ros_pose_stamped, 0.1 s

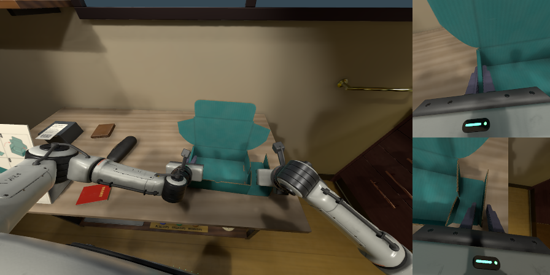R 463 -167 50, 49 -8 -87, 7 -99 13, 31. L 508 156 32, 82 7 -57, 8 -100 0, 9. Base. Head 12 45. Camera 147 17 548, 69 15 -71, 21 -98 0
right_pose: {position: {x: 0.4633, y: -0.1672, z: 0.0501}, orientation: {x: 0.965, y: 0.050, z: 0.252, w: 0.057}}
right_gripper: {position: 0.0308}
left_pose: {position: {x: 0.5083, y: 0.1560, z: 0.0319}, orientation: {x: -0.886, y: -0.036, z: -0.462, w: 0.019}}
left_gripper: {position: 0.0094}
base: {forward: 0.0000, left: 0.0000, turn_left: 0.000}
head: {pan: 0.209, tilt: 0.785}

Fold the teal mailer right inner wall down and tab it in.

right_pose: {position: {x: 0.4646, y: -0.1673, z: 0.0490}, orientation: {x: 0.965, y: 0.050, z: 0.251, w: 0.057}}
right_gripper: {position: 0.0278}
left_pose: {position: {x: 0.5108, y: 0.1575, z: 0.0216}, orientation: {x: -0.879, y: -0.039, z: -0.475, w: 0.022}}
left_gripper: {position: 0.0089}
head: {pan: 0.208, tilt: 0.784}
